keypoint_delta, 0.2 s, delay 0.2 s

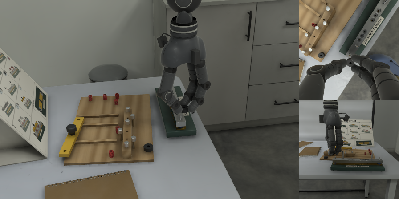R 66 461 810, 0 100 0, 83 0 56, 9, tips 0 -16 176, 15 15 178, -15 16 178. Camera 553, -2 48 88, 100 3 0

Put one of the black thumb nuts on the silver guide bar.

R500504500508501505493501494t500511496i500492497m500491497
